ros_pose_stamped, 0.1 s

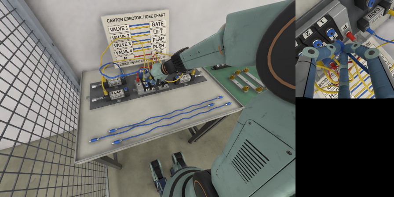R 503 49 129, 56 39 -73, 60 41 68, 9, tips 0 -18 147, 9 2 145, -10 3 145. Base. Head -17 53. Camera 52 188 553, 58 -18 -80, -29 -96 0
pose: {position: {x: 0.5034, y: 0.0492, z: 0.1288}, orientation: {x: 0.432, y: 0.823, z: 0.327, w: 0.169}}
gripper: {position: 0.0087}
thumb: {thumb_x: 0.0000, thumb_y: -0.0176, thumb_z: 0.1466}
index: {index_x: 0.0093, index_y: 0.0020, index_z: 0.1452}
middle: {middle_x: -0.0096, middle_y: 0.0029, middle_z: 0.1451}
base: {forward: 0.0000, left: 0.0000, turn_left: 0.000}
head: {pan: -0.297, tilt: 0.923}

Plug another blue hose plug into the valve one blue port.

pose: {position: {x: 0.5027, y: 0.0506, z: 0.1238}, orientation: {x: 0.457, y: 0.808, z: 0.336, w: 0.157}}
gripper: {position: 0.0000}
index: {index_x: -0.0016, index_y: 0.0016, index_z: 0.1399}
middle: {middle_x: 0.0010, middle_y: 0.0013, middle_z: 0.1402}
base: {forward: 0.0002, left: 0.0001, turn_left: 0.000}
